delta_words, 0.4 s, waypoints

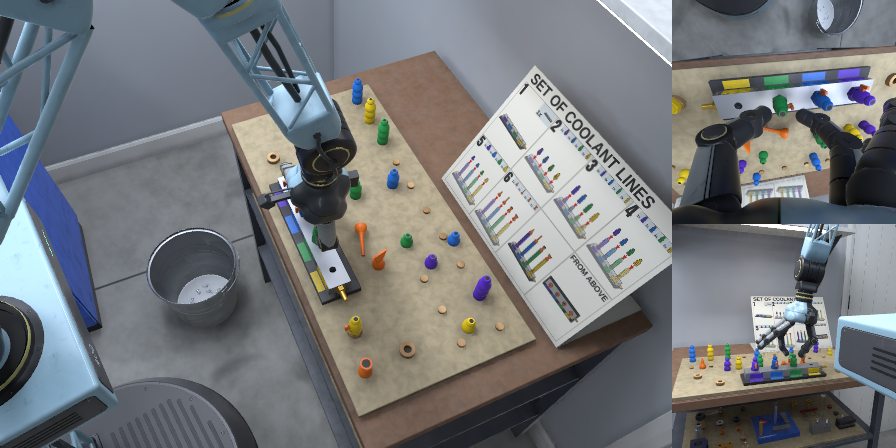R -32 851 572, -4 99 14, -28 -14 95, 32, tips 0 -29 176, 30 125 157, 0 26 178, -30 125 157. Base. Camera 957, 0 83 56, 100 0 0

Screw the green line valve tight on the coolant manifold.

R right 1 down 1 away 1 ccw 52 open 1t500500500i500500500m500500500r500500500 B500500500
